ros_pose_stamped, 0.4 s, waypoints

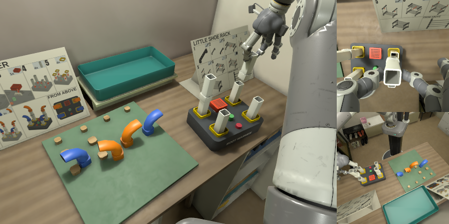R 781 -40 315, 10 10 -99, 64 -77 -2, 27, tips 0 -27 175, 30 98 175, 0 23 177, -30 98 175. Camera -29 191 706, 73 6 -69, 16 -98 8
pose: {position: {x: 0.7805, y: -0.0397, z: 0.3151}, orientation: {x: -0.938, y: -0.339, z: -0.063, w: 0.031}}
gripper: {position: 0.0269}
thumb: {thumb_x: 0.0000, thumb_y: -0.0269, thumb_z: 0.1752}
index: {index_x: 0.0303, index_y: 0.0978, index_z: 0.1754}
middle: {middle_x: 0.0000, middle_y: 0.0234, middle_z: 0.1773}
ring: {ring_x: -0.0303, ring_y: 0.0985, ring_z: 0.1751}

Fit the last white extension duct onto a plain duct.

pose: {position: {x: 0.7810, y: -0.0398, z: 0.2826}, orientation: {x: -0.938, y: -0.338, z: -0.065, w: 0.029}}
gripper: {position: 0.0126}
thumb: {thumb_x: 0.0000, thumb_y: -0.0123, thumb_z: 0.1703}
index: {index_x: 0.0303, index_y: 0.0982, index_z: 0.1753}
middle: {middle_x: 0.0000, middle_y: 0.0013, middle_z: 0.1684}
ring: {ring_x: -0.0303, ring_y: 0.0986, ring_z: 0.1751}
